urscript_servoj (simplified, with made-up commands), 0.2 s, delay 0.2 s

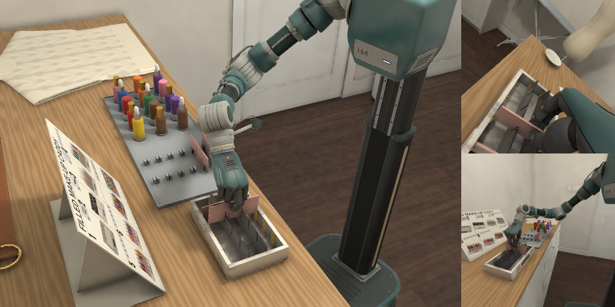R joints 40 28 -47 88 66 -66 -38, 553 -12 89, 6 2 -100, 28 96 3, 0, tips 15 39 124, 24 53 126, 6 53 125, -10 42 56, -22 42 51. Torso joints 817. Base. Camera 1141 661 913, -52 -61 -60, -77 64 2
servoj([0.7048, 0.4815, -0.8146, 1.5443, 1.1557, -1.1525, -0.6572])
rq_move(255)
set_thumb([0.015, 0.039, 0.124])
set_index([0.024, 0.053, 0.126])
set_middle([0.006, 0.053, 0.125])
set_ring([-0.010, 0.042, 0.056])
set_little([-0.022, 0.042, 0.051])
set_torso([0.817])
set_base([0.000, 0.000, 0.0000])

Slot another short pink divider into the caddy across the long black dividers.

servoj([0.7249, 0.4615, -0.8113, 1.4808, 1.2224, -1.1806, -0.7252])
set_thumb([0.016, 0.046, 0.122])
set_index([0.023, 0.049, 0.124])
set_middle([0.006, 0.049, 0.123])
set_ring([-0.010, 0.042, 0.057])
set_little([-0.021, 0.042, 0.051])
set_base([0.000, 0.000, 0.0001])
